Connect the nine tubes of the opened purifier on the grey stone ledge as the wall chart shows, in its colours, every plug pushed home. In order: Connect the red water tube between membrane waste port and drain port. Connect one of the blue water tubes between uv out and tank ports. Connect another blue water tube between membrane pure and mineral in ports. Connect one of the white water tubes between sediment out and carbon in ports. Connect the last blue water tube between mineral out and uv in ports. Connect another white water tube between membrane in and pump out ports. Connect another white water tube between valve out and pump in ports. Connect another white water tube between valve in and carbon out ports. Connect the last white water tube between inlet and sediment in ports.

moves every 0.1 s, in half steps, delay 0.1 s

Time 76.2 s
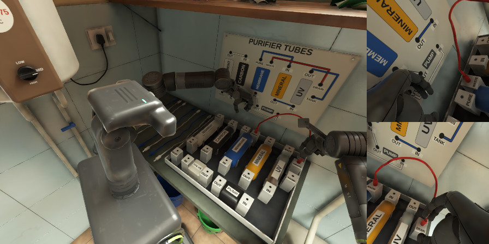C540 R608617347489597520570493571030t515524624i524569625m506570625r490540566l479539559e578595246 L574622421514599507403515482033t515477624i524429626m507430625r490459566l479461559e468587420

R402482532500492504500 L431498533524526498500
R416488527500494504500 L441500528520522498500
R439492520500494504500 L456502518514516499500
R463494511 L475500511507510500500
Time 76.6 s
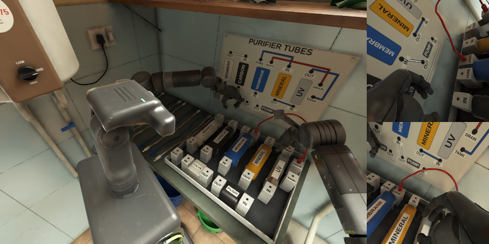C540 R591614353485597520566495575030t515524624i524569625m506570625r490540566l479539559e577591248 L562621427518596520402518501033t515477624i524429626m507430625r490459566l479461559e454589425

L489500503
hold
hold
hold
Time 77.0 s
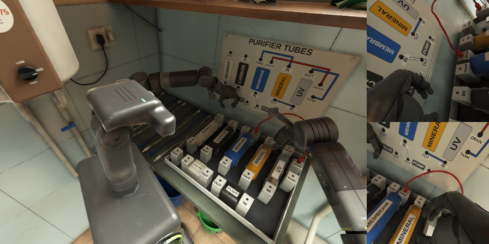C540 R588614354484597520566495575030t515524624i524569625m506570625r490540566l479539559e577590249 L560622428519596521402518504033t515477624i524429626m507430625r490459566l479461559e450590426

R498498499
hold
Lt500501500i500499500
Lt500508502i499490502m499508496
Lt500520501i496477501m498519479
Lt500529499i494472499m499526460
Lt500527497i494476496m501517458
